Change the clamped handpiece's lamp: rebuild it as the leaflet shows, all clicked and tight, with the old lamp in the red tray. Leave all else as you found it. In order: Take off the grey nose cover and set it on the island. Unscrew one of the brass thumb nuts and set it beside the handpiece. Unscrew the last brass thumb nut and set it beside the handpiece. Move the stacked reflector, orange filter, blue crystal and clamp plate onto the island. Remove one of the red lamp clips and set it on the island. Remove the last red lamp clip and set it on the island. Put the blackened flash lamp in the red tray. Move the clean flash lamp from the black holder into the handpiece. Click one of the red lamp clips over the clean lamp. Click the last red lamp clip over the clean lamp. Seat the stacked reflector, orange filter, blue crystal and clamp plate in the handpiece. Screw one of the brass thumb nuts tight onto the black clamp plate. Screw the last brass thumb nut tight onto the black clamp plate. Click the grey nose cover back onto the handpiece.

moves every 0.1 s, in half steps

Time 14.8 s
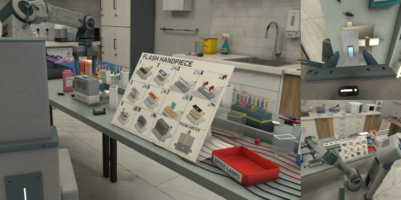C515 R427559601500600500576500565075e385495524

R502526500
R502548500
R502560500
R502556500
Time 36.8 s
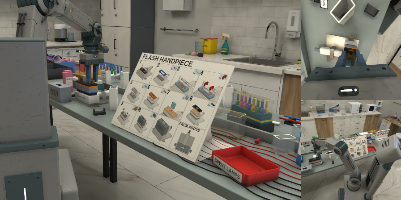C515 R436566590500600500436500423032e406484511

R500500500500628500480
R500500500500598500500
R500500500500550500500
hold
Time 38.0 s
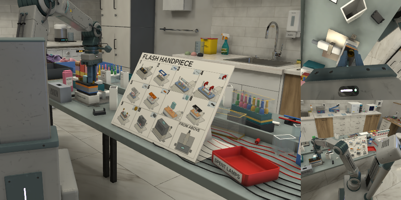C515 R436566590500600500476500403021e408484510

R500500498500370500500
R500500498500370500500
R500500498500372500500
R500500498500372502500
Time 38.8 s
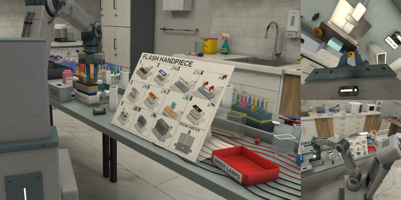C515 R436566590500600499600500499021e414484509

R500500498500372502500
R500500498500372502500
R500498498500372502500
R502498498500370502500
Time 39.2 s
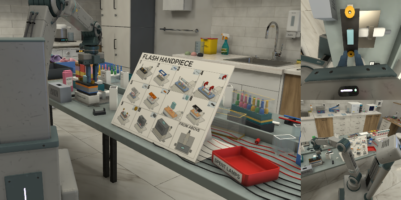C515 R436566590500600500563500578021e417484508

R502498498500370502500
R502498498500372500500
R502498498500372500500e522500493
R502498498500402500500
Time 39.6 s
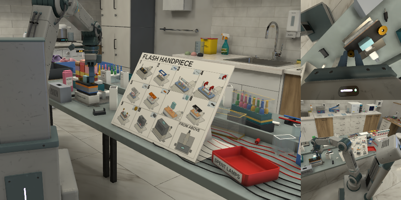C515 R436566590501600500479500598021e420484507

R502498498500450500500
hold
hold
R500500500500500500500
hold
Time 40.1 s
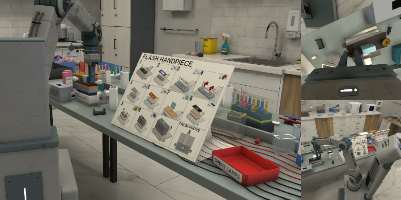C515 R436566590500600500457500590021e421484506

hold
hold
hold
R500500500500500500511
hold
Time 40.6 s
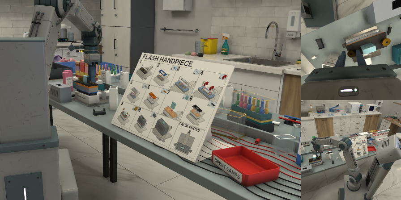C515 R436566590500600500457500590032e421484507

hold
hold
R500500500500524500500
R502498498500572500500
R502498500500610500500
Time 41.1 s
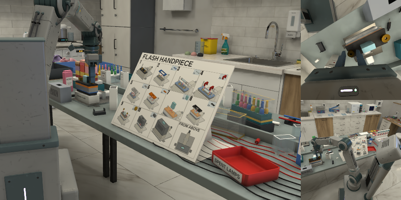C515 R436566590500600500467500595032e421484507

R500500500500626500500
R500500500500628500500
R500500500500630498500
R500500500498630498500
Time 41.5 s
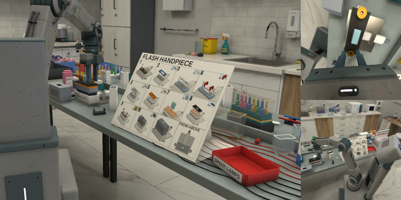C515 R436566590500600500560500580032e417483507

R498500500498628500500
R500500500500628500500
R500500500500630500500
R500500500500630500500
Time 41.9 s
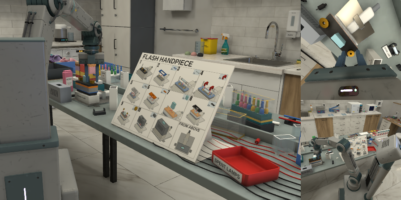C515 R436566590500600500600500502032e414484508

R500500500500628500500
R500500500500628498500
R500500500498628500500
R500500500498630500500
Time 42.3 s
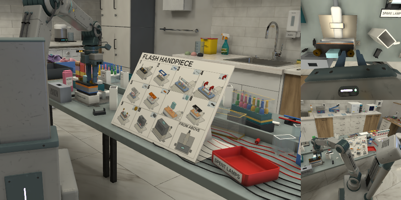C515 R436566590500600500564500423032e411484509

R500500500500630500500
R498500500500628498500
R500500500500628500500
R500500500500628500500
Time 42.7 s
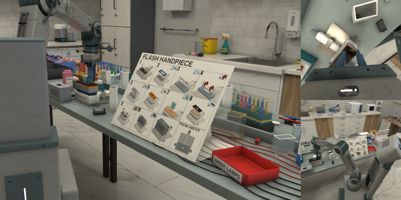C515 R436566590500600500480500402032e408484510

R502500500500630500500
R500500500498630500500
R500500500498628500500
R500500500500606498480
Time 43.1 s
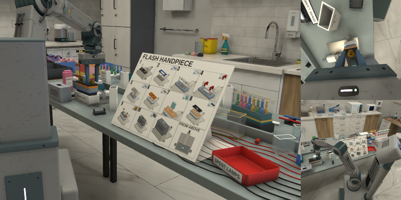C515 R436566590499600500416500445032e404485511

R500500500500560498500
hold
hold
R500500500500476500500
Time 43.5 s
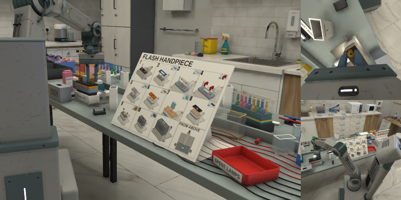C515 R436566590500600500402500480022e403485511

R500500500500430500500
R500500500500390500500
R500500500500374502500
R500500500500372502500
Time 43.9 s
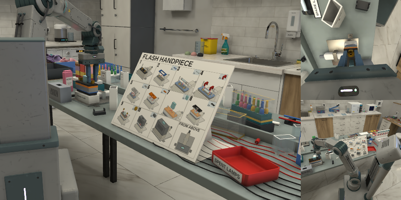C515 R436566590500600500433500425022e406484511

R500500500500370502500
R500500500500370502500
R500500498500372502500
R500498498500372502500
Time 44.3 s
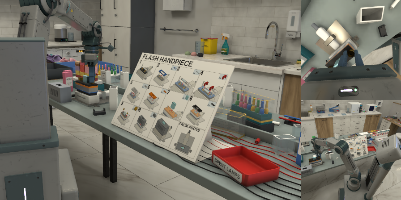C515 R436566590500600500517500401022e409484510

R500498498500370502500
R500498498500370502500
R500498498500372502500
R500498498502372502500
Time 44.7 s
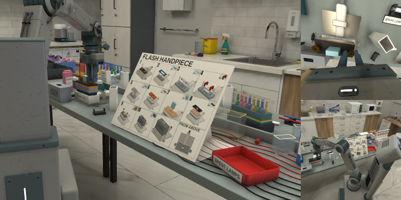C515 R436566590500600499588500452022e412484509

R500498498502370502500
R500498498500370502500
R500498498500372500500
R500498498500372500500
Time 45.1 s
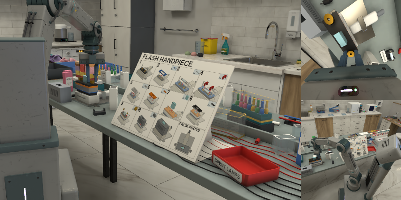C515 R436566590500600500596500528022e415483508

R500498498500370502500
R500498498500370502500
R502498498500372500500
R502498498500372500500e522500495
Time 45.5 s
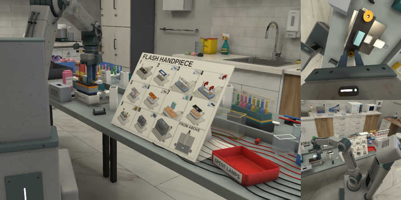C515 R436566590500600500527500596022e418483507

R502498498500372500500
R502498498500394500500
R502498498500440500500
hold
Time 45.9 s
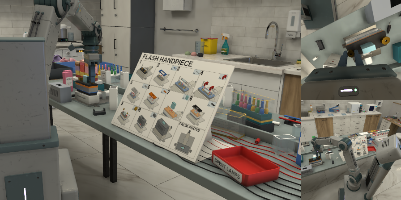C515 R436566590500600500459500591022e421483506

hold
hold
R502498498500500500510
hold
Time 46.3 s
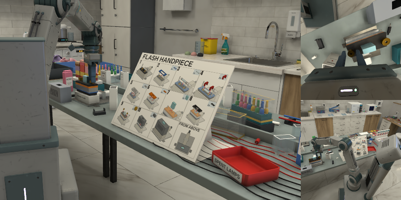C515 R436566590500600500457500590032e421483506

R500498500
hold
R498502500500524500500
R500500500500570500500
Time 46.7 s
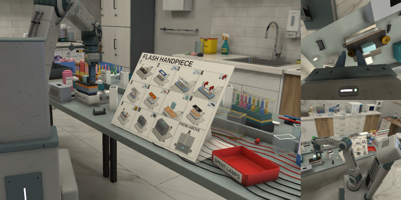C515 R436566590500600500468500595032e421483506

R500500500500610500500
R500500500498626500500
R500500500498628500500
R500500500500630500500
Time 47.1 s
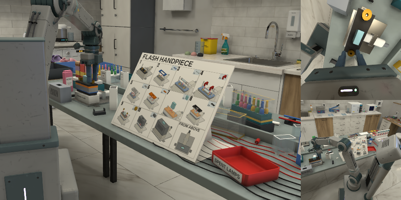C515 R436566590500600500551500586032e418483507

R500500500500630498500
R500500500500630498500
R500500500498628500500
R500500500500628500500
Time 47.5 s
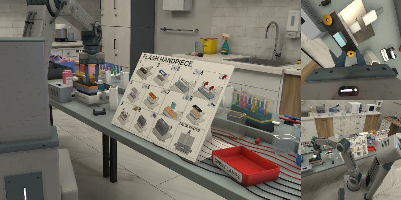C515 R436566590500600500599500514032e415483508

R500500500500628500500
R498500500500630500500
R500500500498630500500
R500500500498628500500
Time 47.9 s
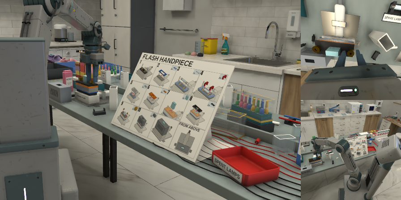C515 R436566590499600500572500431032e412484509

R500500500500628500500
R500500500500628498500
R500500500500630498500
R500500500498630500500
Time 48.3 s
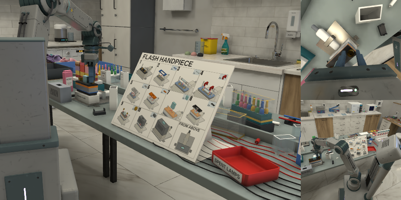C515 R436566590500600500491500400032e409484510

R500500500500628500500
R500500500500628500500
R498500500500628500500
R500500500498630500500
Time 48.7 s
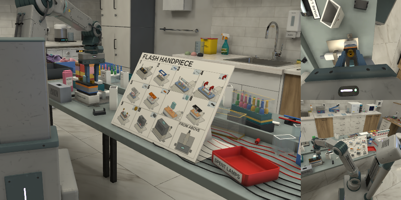C515 R436566590499600501417500445032e405484511

R500500500498606498480
R500500500500560498500
hold
hold
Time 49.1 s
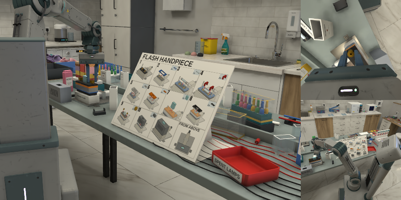C515 R436566590500600500402500480022e403485511

R500500500500476500500
R500498500500430500500
R500498500500390500500
R500498500500374500500
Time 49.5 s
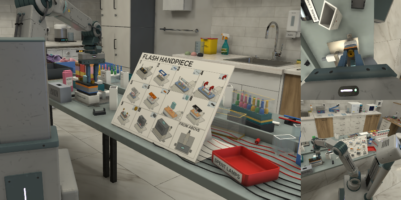C515 R436566590500600500426500433022e405484511

R500498500500372502500
R500498500500370502500
R500498500502370502500
R500498498502372502500
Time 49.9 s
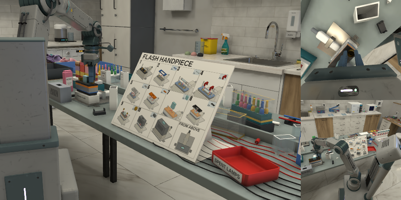C515 R436566590500600500495500400022e408484510

R500498498500372502500
R500498498500370500500
R500498498500370500500
R500498498500372502500
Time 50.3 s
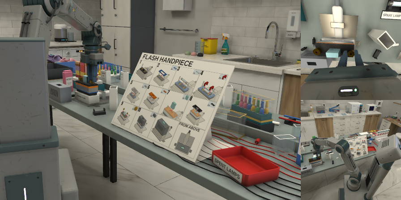C515 R436566590500600500582500442022e411484509

R500498498500372502500
R500498498500372502500
R500498498500370502500
R500498498500370502500
